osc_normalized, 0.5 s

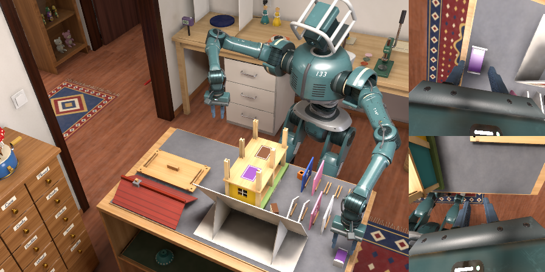R 448 -259 230, 0 0 -100, 50 -87 0, 30. L 600 498 71, 20 5 -98, 26 -97 0, 54. Base. Camera 1546 820 1419, -52 -56 -65, -69 72 -6

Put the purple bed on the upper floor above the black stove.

[0.000, 0.000, 0.000, 0.000, 0.000, 0.000, 0.46, 0.052, 0.023, -0.250, 0.002, -0.011, 0.000, 0.02, 0.000, 0.000, 0.000]
